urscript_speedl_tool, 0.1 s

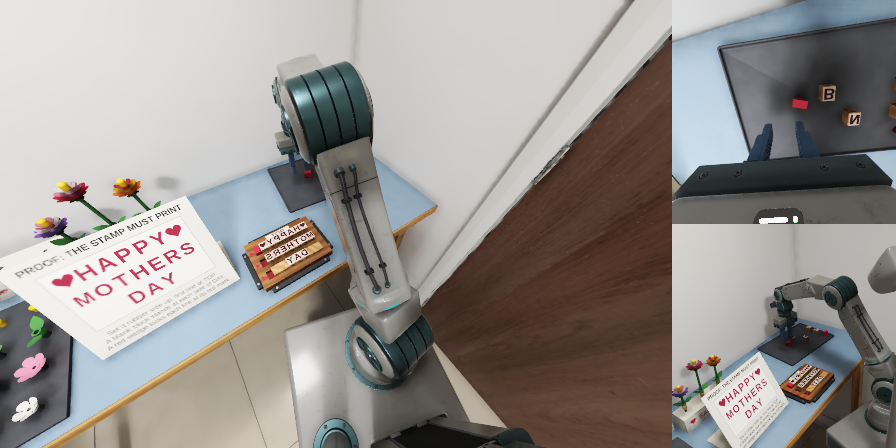R -116 459 594, 0 100 -1, 90 1 43, 32. Camera 532, 0 79 62, 100 0 0

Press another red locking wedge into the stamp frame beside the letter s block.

speedl(in_tool([0.087, 0.061, 0.039, 0.02, 0.00, 0.64]), a=5)
rq_move(181)
